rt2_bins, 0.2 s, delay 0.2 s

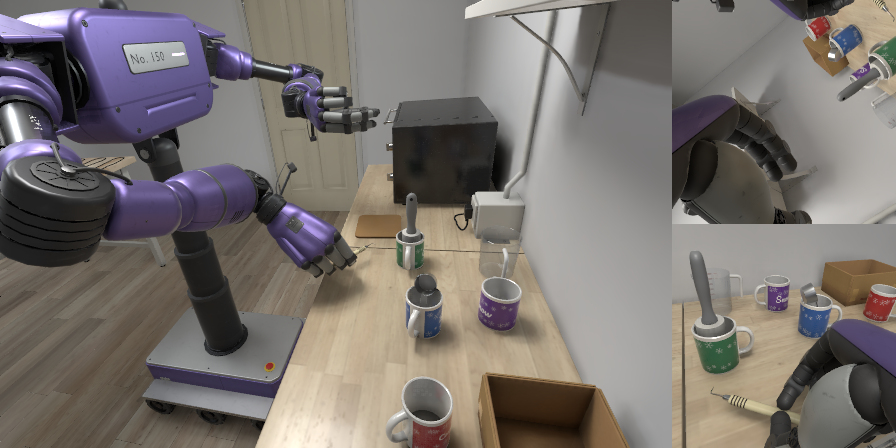R 682 -188 916, 35 39 -85, 76 -65 2, 0, tips 29 64 195, 31 95 198, 11 77 116, -17 73 103, -38 71 93. L 735 100 1261, 100 0 -1, 0 100 0, 60, tips 26 -39 218, 41 -125 219, 11 -125 219, -17 -70 116, -37 -68 104. Camera 891 -961 1482, -24 84 -48, 97 22 -10

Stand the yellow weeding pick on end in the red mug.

0 132 103 157 107 129 134 255 128 129 128 128 127 128 128 128 127 128 129 127 128 128 127 128 128 128 128 128 128 165 128 128 128 128 128 128 128 128 128 128 128 128 128 128 128
